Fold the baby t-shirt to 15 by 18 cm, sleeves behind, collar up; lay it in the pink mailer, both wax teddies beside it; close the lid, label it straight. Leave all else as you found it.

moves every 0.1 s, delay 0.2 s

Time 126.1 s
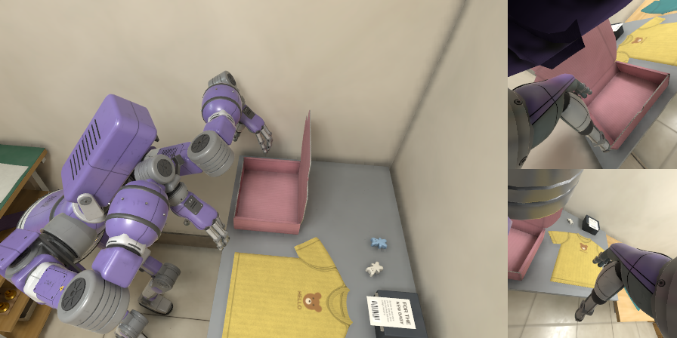C548 R473694371500600500590500457096t515488623i521606624m504606625r487607622e431657310 L501702462500600500410500543096t515512623i521394624m504394625r487393622e477656405

hold
B500499502
B501496507
B503492513
B504487520
B505483526
B507479533
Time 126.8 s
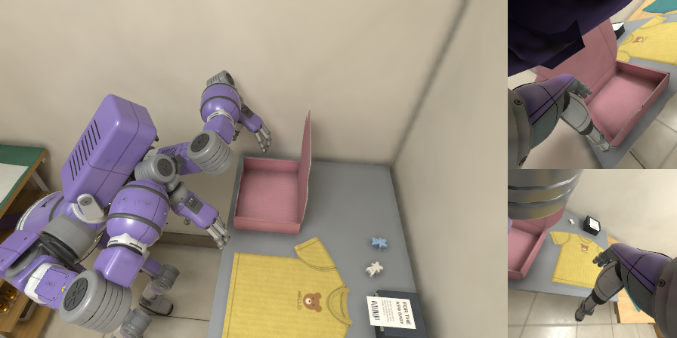C548 R473694372500600500591500458096t515488623i521606624m504606625r487607622e433657309 L500702463500600500409500542096t515512623i521394624m504394625r487393622e476656405

B508476538
B509474543
B510471548
B511468553
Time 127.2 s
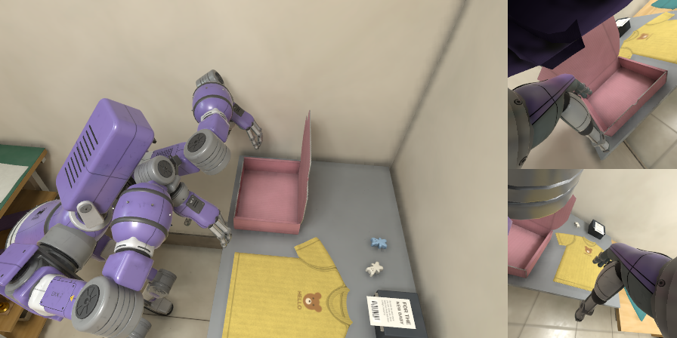C548 R474694373500600500594500467096t515488623i521606624m504606625r487607622e440657307 L492702466500600500406500533096t515512623i521394624m504394625r487393622e474656406

B512466555
B513463559
B513463560
B513463560
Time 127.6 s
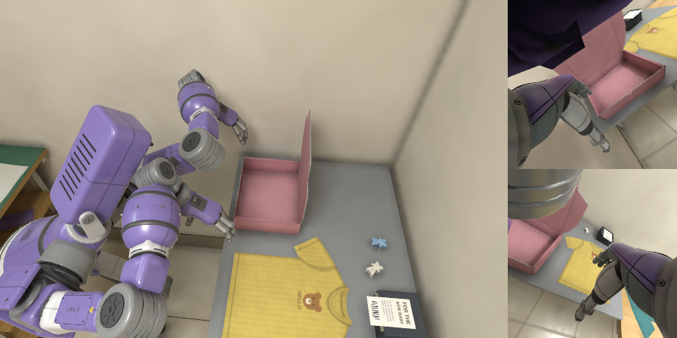C548 R475694375500600500598500482096t515488623i521606624m504606625r487607622e452657304 L479702470500600500402500518096t515512623i521394624m504394625r487393622e470656407

B513463561
B513463561
B513463560
B513464559
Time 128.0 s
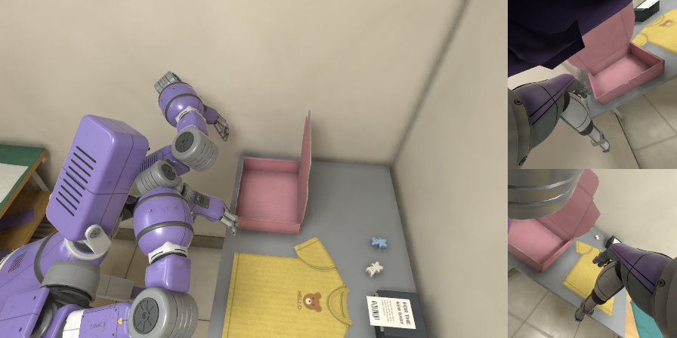C548 R476694377500600500600500500096t515488623i521606624m504606625r487607622e466657303 L463702471500600500400500500096t515512623i521394624m504394625r487393622e465656408

B512466555
B511468552
B510470549
B509473544
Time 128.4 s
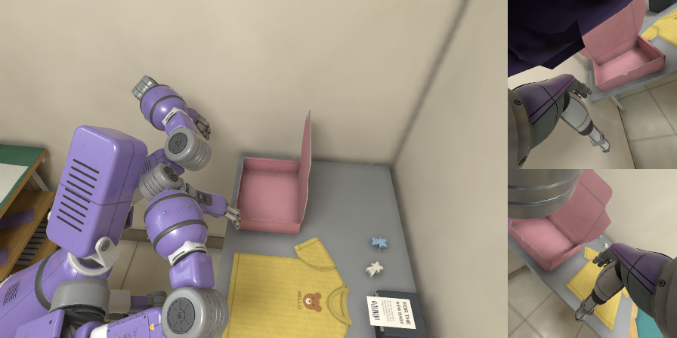C548 R477694379500600500598500517096t515488623i521606624m504606625r487607622e480657305 L447702469500600500402500483096t515512623i521394624m504394625r487393622e461656408

B508476539
B507479534
B506483526
B504487521
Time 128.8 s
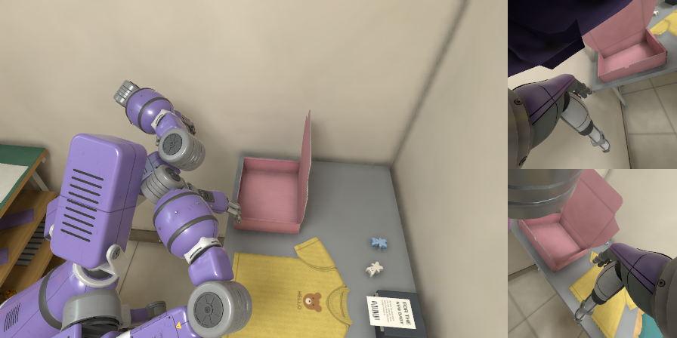C548 R477694381500600500595500531096t515488623i521606624m504606625r487607622e490657308 L435702466500600500405500469096t515512623i521394624m504394625r487393622e457656408

B502491514
B501496507
hold
hold
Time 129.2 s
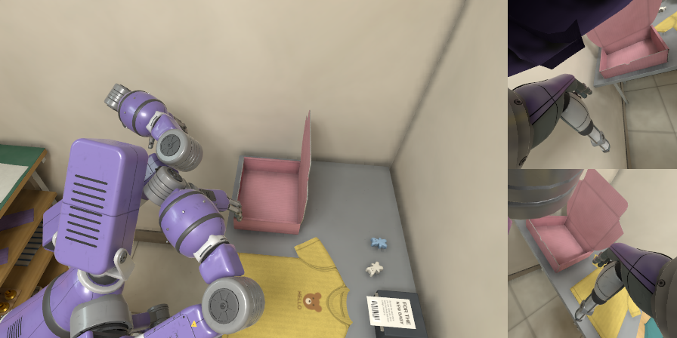C548 R478694382500600500593500537096t515488623i521606624m504606625r487607622e495657310 L430702464500600500407500463096t515512623i521394624m504394625r487393622e456656407

hold
hold
R503501495500499499500t500501500r500499500 Lt500499500r500501500
R507501491501499498500t500506502i500497501m500498500r500496500 Lt500494502i500503501m500502500r500504500
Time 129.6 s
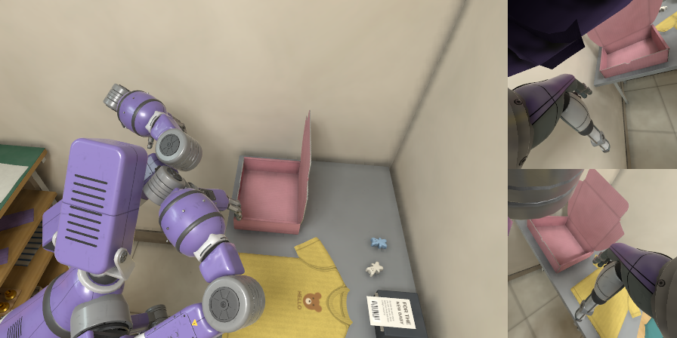C548 R478694382500600500593500537096t515488623i521606624m504606625r487607622e495657310 L430702464500600500407500463096t515512623i521394624m504394625r487393622e456656407

R513502485501498498500t500502501i500498501r500498500 Lt500498501i500502501r500502500
R516503480502497497500t500508502i500497501r500495500 Lt500492502i500503501r500505500
R518503478502497496500t500516503i500493502m500496501r500497500 Lt500484503i500507502m500504501
R519503477502497496500t500504500i500496500m500495500r500496500 Lt500496500i500504500m500505500r500505500
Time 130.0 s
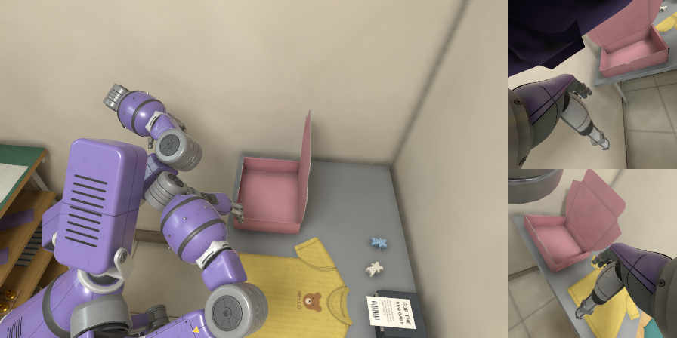C548 R481695379502600501592498539096t515491624i521604625m504605625r488604622e497658305 L430702464500600500407500463096t515509624i521396625m504395625r488396622e456656407

R520503477501497496500t500500499r500497500 Lt500500499
R520503478501497497500m500496499r500495500 Lm500504499r500505500
R520503477501497497500i500504498m500495500 Li500496498m500505500
R521503476502497496500i500501498m500495500r500495500 Li500499498m500505500r500505500
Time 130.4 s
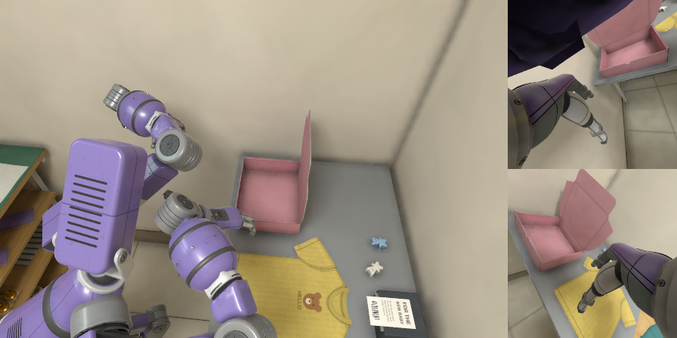C548 R489696369508600504590491543085t515498625i521596627m504600625r488600622e501662292 L430702464500600500407500463085t515502625i521404627m504400625r488401622e456656407

R521504476502497496500t500500499i500497498m500495500 Lt500500499i500501498m500505500
R521504476502497496500t500503500i500508498m500495500r500495500 Lt500497500i500492498m500505500r500505500
R522503476502497496500t500504500m500495500 Lt500496500m500505500
R523503475502497496500t500504500m500495500r500495500 Lt500496500m500505500r500505500
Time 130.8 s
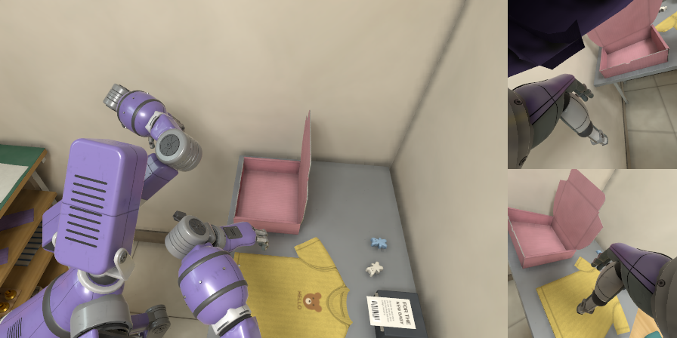C548 R498698359513599507587485547083t515497625i521594626m504595625r488594622e503668277 L430702464500600500407500463082t515503625i521405626m504405625r488406622e456656407

R523504475502498497500t500504500m500496500e491515462 Lt500496500m500504500
R524504475502498496500t500504500m500495500r500495500e488515460 Lt500496500m500505500r500505500
R524504475502497496500t500504500 Lt500496500
R526504473503497496500t500504500m500495500r500495500 Lt500496500m500505500r500505500
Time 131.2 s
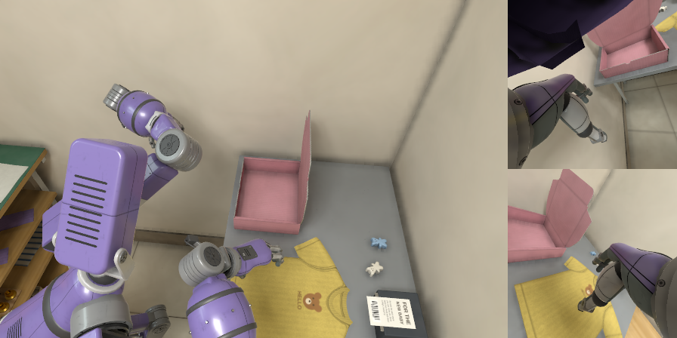C548 R508699348518598511584479550079t515502625i521603625m504589625r488589622e500676260 L430702464500600500407500463079t515498625i521397625m504411625r488411622e456656407

R527503473503497496500t500503500 Lt500497500
R527505473502498496500t500506500m500495500r500495500 Lt500494500m500505500r500505500
R528505472502498496500t500503500 Lt500497500
R528504472503497496500t500505500m500495500r500496500 Lt500495500m500505500r500504500
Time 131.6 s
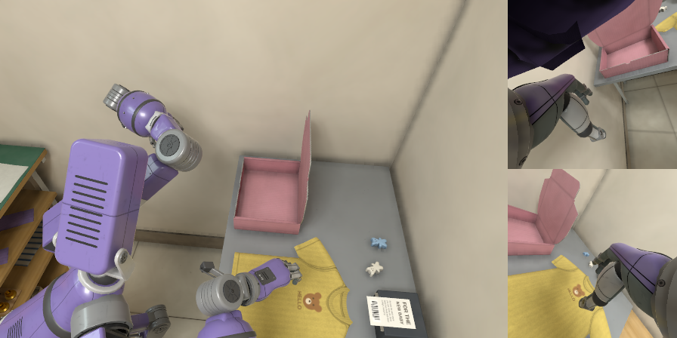C548 R519701338523596516580472553072t515506625i521603625m504583625r488584622e494683244 L430702464500600500407500463072t515494625i521397625m504417625r488416622e456656407

R526504474503498496500r500497500
R522504478502498497500t500503500m500497500r500497500 Lt500497500m500503500r500503500
R517503484501499498500t500503500 Lt500497500
R512501489501499498500t500503500 Lt500497500
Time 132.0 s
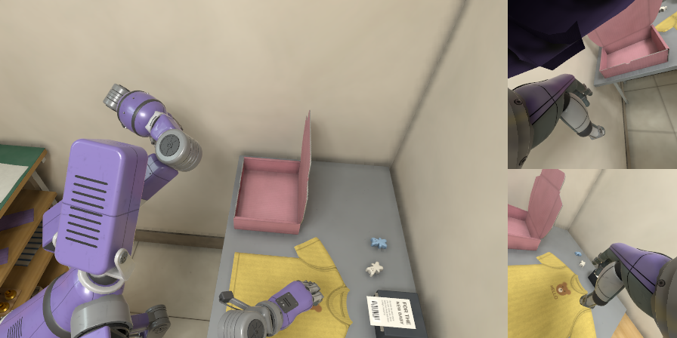C548 R531702326528594520576466554065t515511625i521603625m504578625r488579622e485690233 L430702464500600500407500463064t515489625i521397625m504422625r488421622e456657407

R506501494t500503500 Lt500497500
Rt500499500i500501500r500504500 Lt500501500i500499500r500496500
Rt501510499i500494502m500497500r500507500 Lt500490499i500506502m500503500r500493500
Rt500501500i500499500m499500500r500499500 Lt500499500i500501500m499500500r500501500
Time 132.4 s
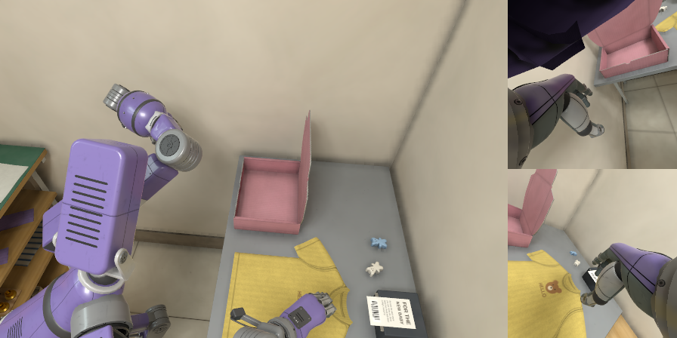C548 R537703321530593522574463555061t515514625i521603625m504577625r488578622e481692229 L430702464500600500407500463060t515486625i521397625m504423625r488423622e456657407

Rt500501500i500494500m500501500 Lt500499500i500506500m500499500r500503500
Ri500492499 Li500508499
Ri500490499 Lt500501500i500510499
Ri500490500 Li500510500
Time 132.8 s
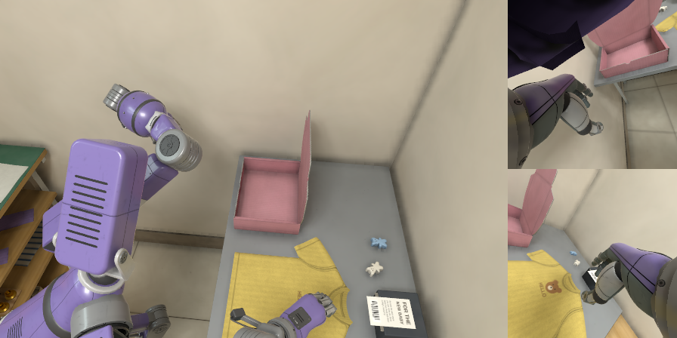C548 R537703321530593522575463555055t515518624i521599626m504576625r488579622e480692229 L430702464500600500407500463055t515482624i521401626m504424625r488421622e456657407

R499501502501500501500i500488500 Li500512500
R498503504503499504500i500491501 Li500509500
R496505507505499507500t501516497i500493500m500495499 Lt501484497i500507500m500505499
R493507510508499510500t500501500i500499500m500499500 Lt499500500i500501500m500501500
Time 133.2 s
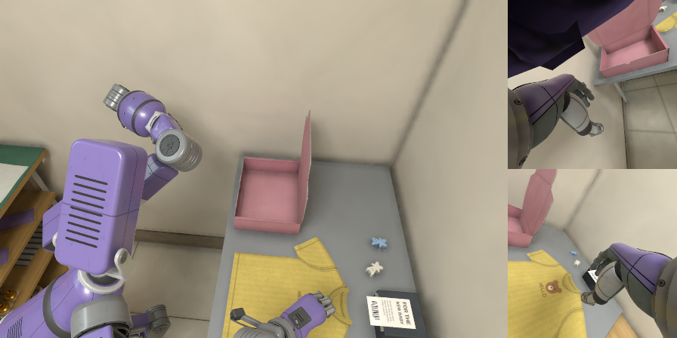C548 R537703321530593523575463555050t515516625i521586626m504577625r488577622e481692229 L430702464500600500407500463050t515483625i521414626m504423625r488422622e456657407

R491508514510498513500t500501500i500498499e501499499 Lt499500500i500502500
R489508515512498515500t499492501i500497500 Lt499508501i500503500
R487507518515499519500
R486507520517500523500m500501500 Lm500499500
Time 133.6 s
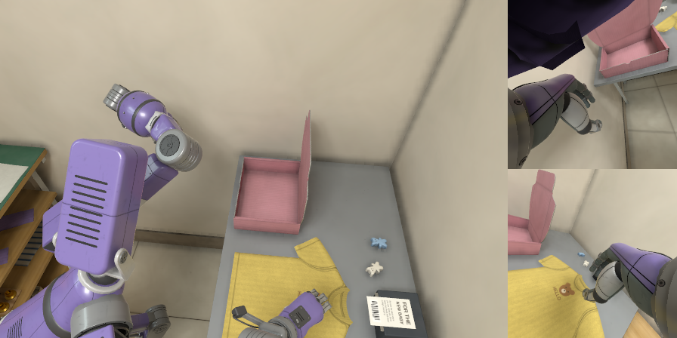C548 R533706326516593533579468553042t515521624i521580626m504576625r488577622e481692229 L430702464500600500407500463042t515479624i521420625m504425625r488422622e456656407

R487504521519500526500
R488501521520502528500
R490497521522504531500e503502502
R493493520524506534500e503502503
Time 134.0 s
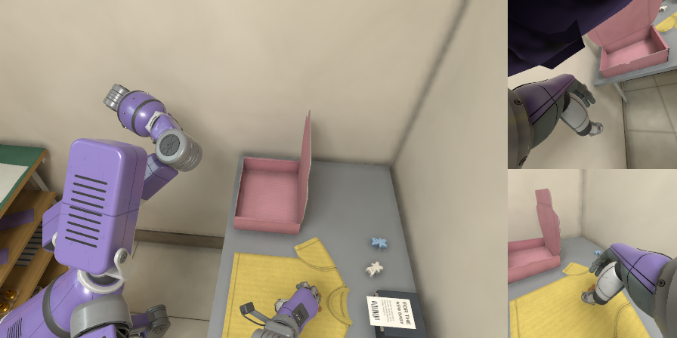C548 R526709335486583555586483548045t515517624i521577626m504577625r488577622e482693230 L430702464500600500407500463044t514483624i521423625m504423625r488422622e456656407

R499489518526508537500e502505501
R507489515527510540500e503507502
R516487511527513542500e504507504
R525488507527515544500e504508504
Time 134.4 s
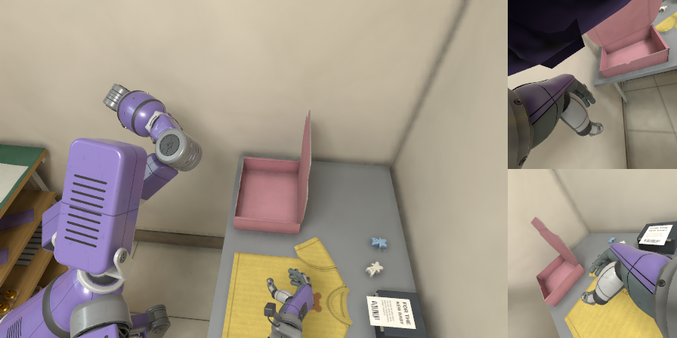C548 R522704345459544580591513539045t515517624i521577626m504577625r488577622e484695232 L430702464500600500407500463044t514483624i521423625m504423625r488422622e456656407

R534489502528517546500e504508504
R542493498528519547500e505509505
R546496495528519547500e506508506
R548499494528519547500
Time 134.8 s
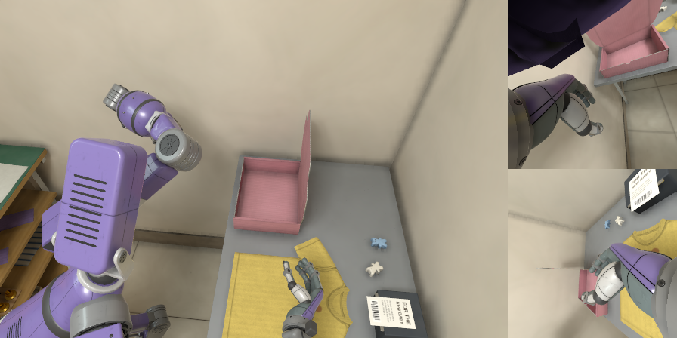C548 R533697349470482594576555535045t515517624i521576626m504577625r488577622e486698233 L430702464500600500407500463044t514483624i521423625m504423625r488422622e456656407

R546501495527518546500
R541501499528516546500
R535502504528514545500
R527501510527511543500e515508521
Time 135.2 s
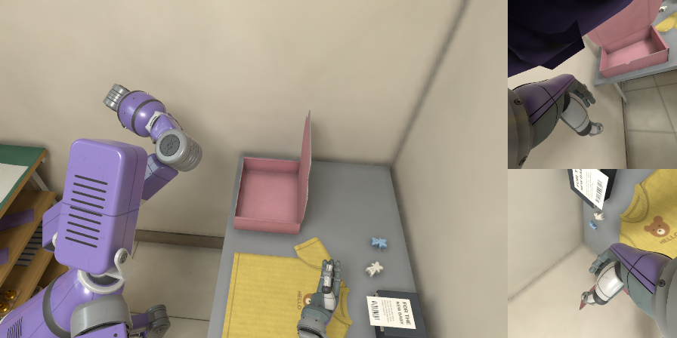C548 R555694346523442578538579547045t515517624i521576626m504577625r488577622e489702237 L430702464500600500407500463044t514483624i521423625m504423625r488422622e456656407

R519500516527509543500e514509521
R512503521526506544500e515507524
R507504524524505545500e515505526
R504508523521504544500e513504524
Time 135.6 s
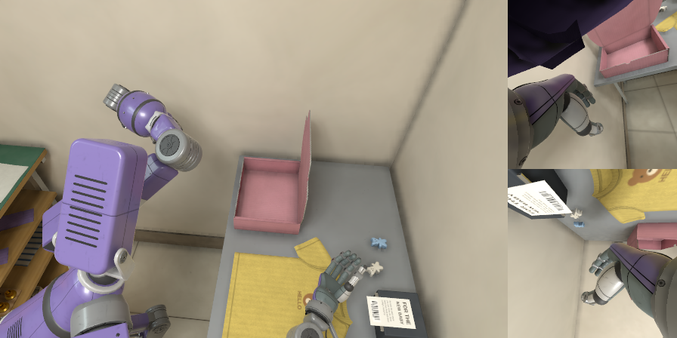C548 R569695348572449547499566575045t515517624i521576626m504577625r488577622e495705246 L430702464500600500407500463044t514483624i521423625m504423625r488422622e456656407

R502512518518506545500e511501522
R503516510513508544500e509498519
R504519501510509544500e508495517
R506522491506512544500e507493514
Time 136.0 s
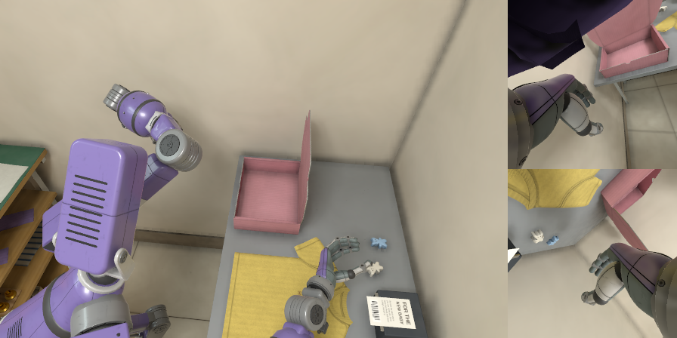C548 R573700357595495529473528592045t515517624i521576626m504577625r488577622e501706256 L430702464500600500407500463044t514483624i521423625m504423625r488422622e456656407

R505521480503514545500
R502519472500514543500
R498513469499513538500
R494509468498512535500
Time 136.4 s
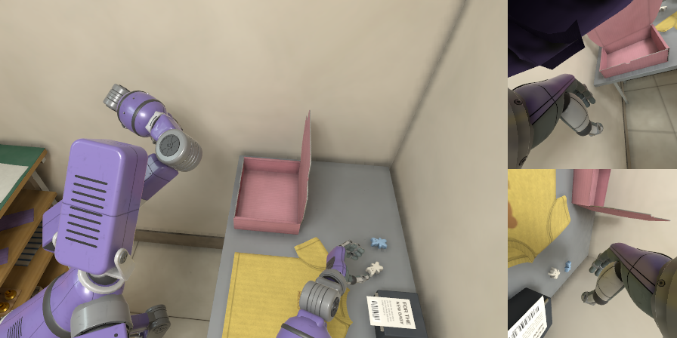C548 R574712353583554515481502598045t515517624i521576626m504577625r488577622e504704262 L430702464500600500407500463044t514483624i521423625m504423625r488422622e456657407

R490504470498511531500e500485500
R488498472499509528500e500483499
R487495475500507525500
R486493478500505522500
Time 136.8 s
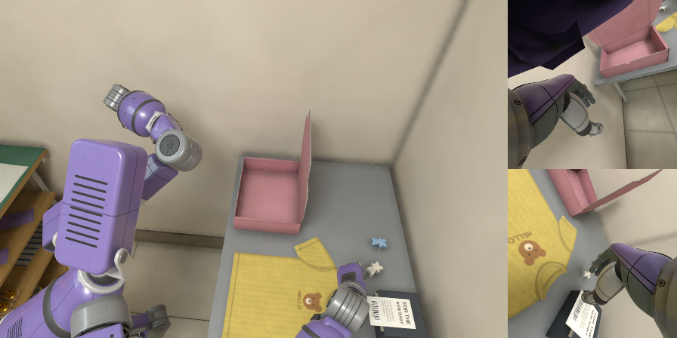C548 R571717339546589502499498600045t515517624i521576626m504577625r488577622e505698264 L430702464500600500407500463044t514483624i521423625m504423625r488422622e456656407

R487492482500504519500
R489492486500503515500
R490493490500502512500
R493494493500501508500
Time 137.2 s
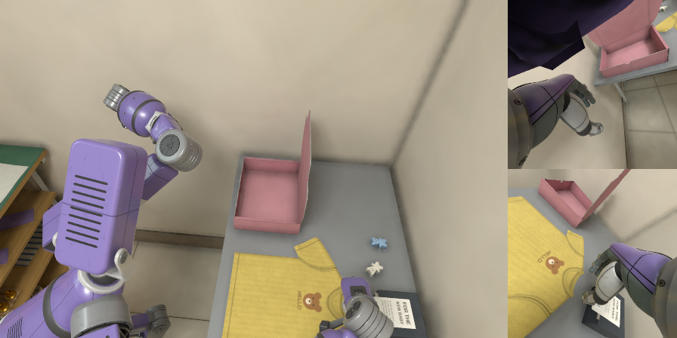C548 R564715330515599500507499600045t515517624i521576626m504577625r488577622e505694264 L430702464500600500407500463044t514483624i521423625m504423625r488422622e456657407

R495496495500501505500
R497498497500500503500
hold
hold
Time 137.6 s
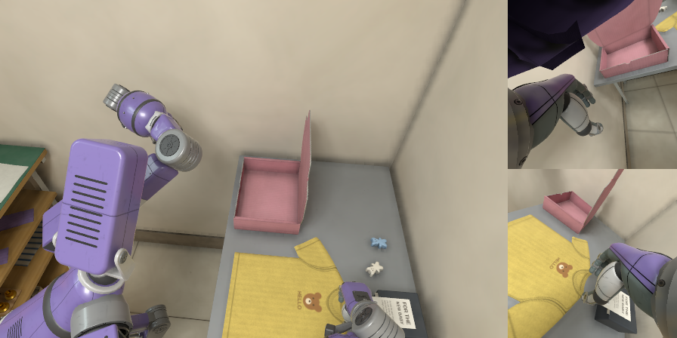C548 R560712326501600500510500600045t515517624i521576626m504577625r488577622e505692264 L430702464500600500407500463044t514483624i521423625m504423625r488422622e456657407

L494505502501499503500e504509504
L488509504501497507500e506515507
L481514506502495511500
L475517507503494514500
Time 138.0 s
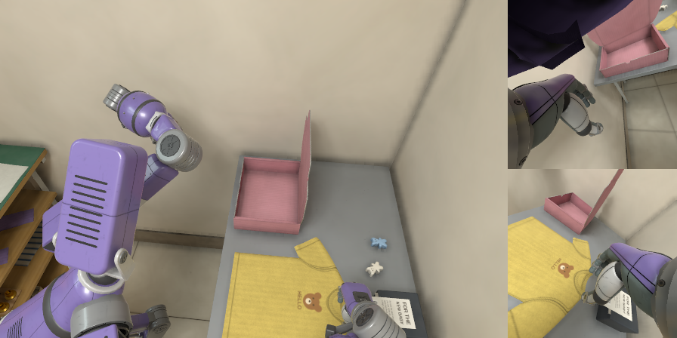C548 R559712326500600500509500600045t515517624i521576626m504577625r488577622e505692264 L429703465498600501407499462044t514483624i521423625m504423625r488422622e456658408

L472516507503493515500
L473512506503493516500
L472507505504493517500
L472503504504494516500
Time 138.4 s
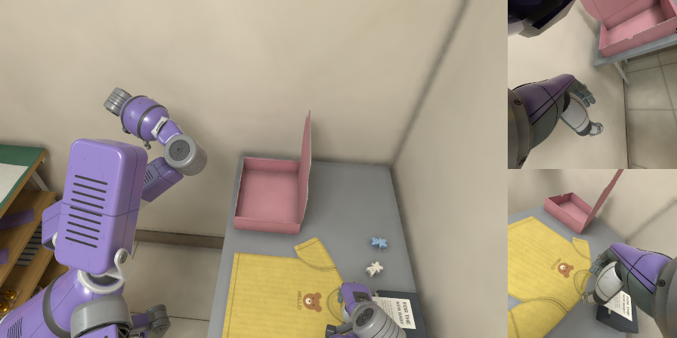C548 R559712326500600500509500600045t515517624i521576626m504577625r488577622e505692264 L418709467480598503413484454044t514483624i521423625m504423625r488422622e459665411

L471502503504494516500e504522507
L471502503504495516500e505525507
L472502503504495516500
L473501503504495516500
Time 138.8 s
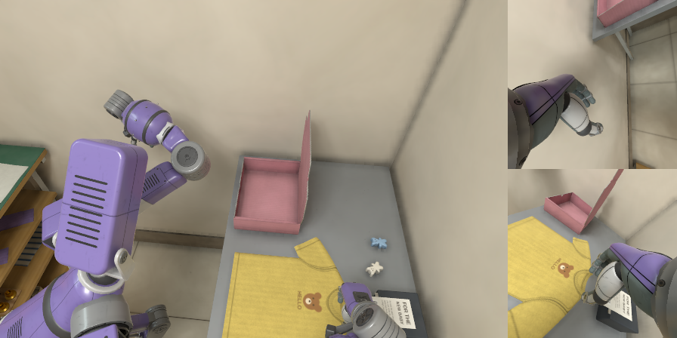C548 R559712326500600500509500600045t515517624i521576626m504577625r488577622e505692264 L405711469457590505424467445044t514483624i521423625m504423625r488422622e461674413

L474499502504496517500
L474496501504496517500
L475492500504496516500
L476489500504496517500
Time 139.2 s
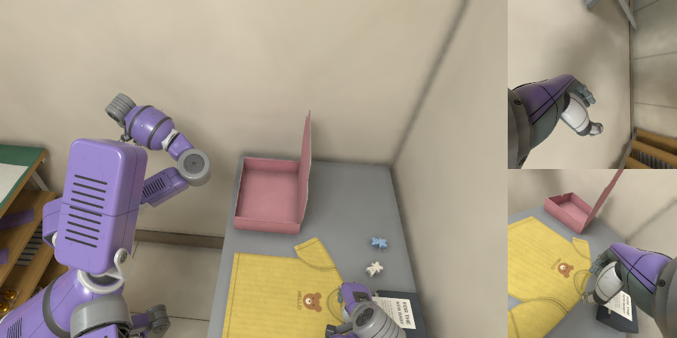C548 R559712326500600500509500600045t515517624i521576626m504577625r488577622e505692264 L393711470436577507438453437044t514483624i521423625m504423625r488422622e462684416

L478487499504497517500
L479485499504497517500
L480483498504497517500
L482482498504497517500
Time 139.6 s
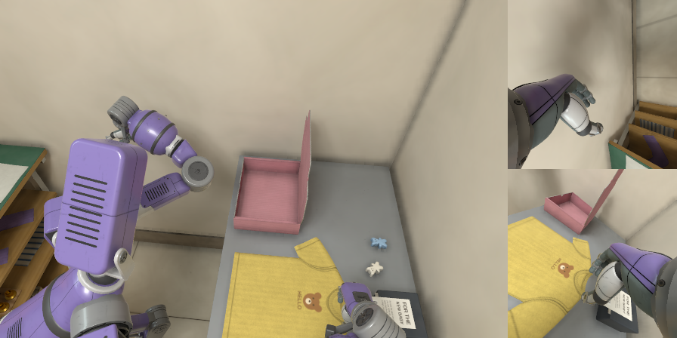C548 R559712326500600500509500600045t515517624i521576626m504577625r488577622e505692264 L382706470419558507454444431044t514483624i521423625m504423625r488422622e463692417

L484480497504498517500e494528507
L486479497504498516500e489538513
L489477497504498517500e485539514
L491476497504498517500e483536513
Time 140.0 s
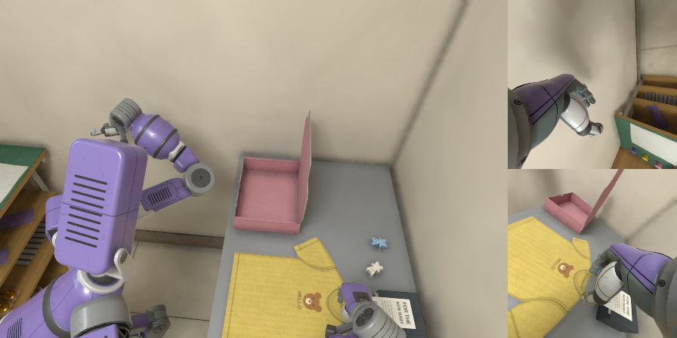C548 R559712326500600500509500600045t515517624i521576626m504577625r488577622e505692264 L373697469407536506471439426044t514483624i521423625m504423625r488422622e461701419

L493476496504498516500e483531511
L495475495504499516500e487524507
L496473495504499517500e491519503
L497473495504499517500
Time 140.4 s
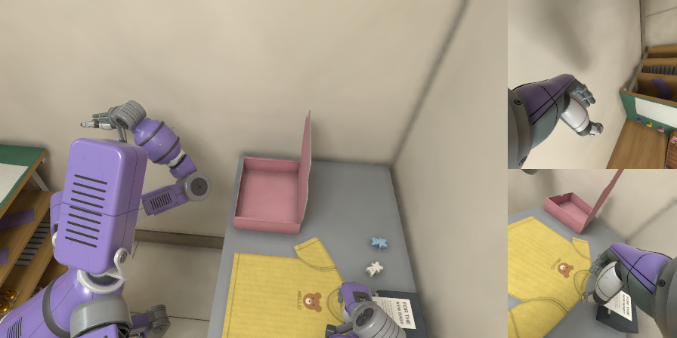C548 R559712326500600500509500600045t515517624i521576626m504577625r488577622e505692264 L369686468401512504489439422044t514483624i521423625m504423625r488422622e455716425

L500473495504499517500e496513499
L503472494505499517500e498511497
L506472493504499517500e497512497
L508472493504499517500
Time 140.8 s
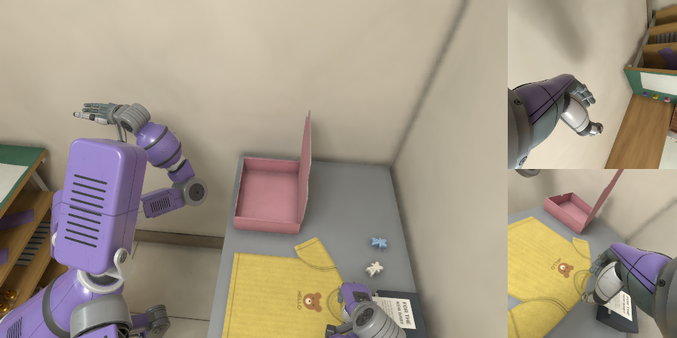C548 R559712326500600500509500600045t515517624i521576626m504577625r488577622e505692264 L368673465401487503505443418044t514483624i521423625m504423625r488422622e451723426

L510472493504499518500
L512473492504499517500
L515474492505500517500
L517474491505500517500
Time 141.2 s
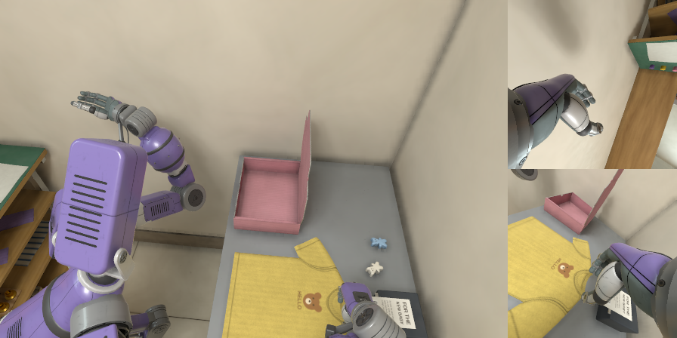C548 R559712326500600500509500600045t515517624i521576626m504577625r488577622e505692264 L371660462407462501519451415044t514483624i521423625m504423625r488422622e449728425

L519475491504500517500
L521475490504500517500
L523476489505500517500
L526477488505500517500
